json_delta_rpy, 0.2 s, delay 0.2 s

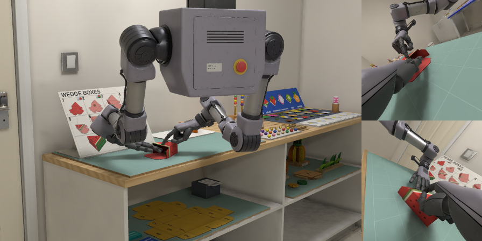R 488 -103 843, 12 27 -96, 41 86 29, 0, tips 33 78 95, 27 112 121, 5 40 64, -11 37 59, -27 36 54. L 516 63 786, -2 -26 -97, 9 96 -26, 30, tips 56 -104 74, 30 -143 97, 5 -155 100, -20 -144 99, -44 -122 85. Base. Camera -1339 707 1297, 90 -40 -17, -41 -91 0

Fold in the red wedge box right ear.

{"left": {"position": {"x": -15.2, "y": 16.1, "z": -0.2}, "rotation": {"roll": -1.4, "pitch": 0.0, "yaw": 1.5}, "grip": 0.31}}
